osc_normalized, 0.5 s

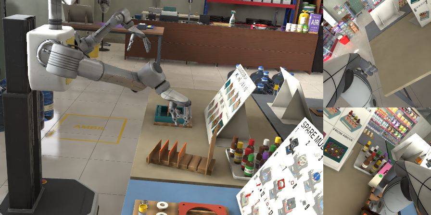R 636 -458 136, 12 -4 -99, 94 -30 13, 4, tips 16 36 134, 17 65 135, 7 47 80, -11 43 71. L 453 500 247, 0 0 -100, -100 0 0, 104, tips 9 10 133, 25 -112 135, 7 -113 135, -11 -113 131. Base. Camera 447 -1812 655, 7 94 -32, 100 -5 7

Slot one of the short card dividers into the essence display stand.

[0.015, -0.421, -0.235, -0.005, -0.005, -0.047, 0.91, 0.000, 0.000, 0.000, 0.000, 0.000, 0.000, 0.000, 0.000, 0.000, 0.000, 0.000, 0.000, 0.001, -0.004, 0.001, 0.000, 0.000, 0.000, -1.00, 0.000, 0.000, 0.000, 0.000, 0.000, 0.000, 0.000, 0.000, 0.000, 0.000, 0.000, 0.000, 0.000, 0.000, 0.000]
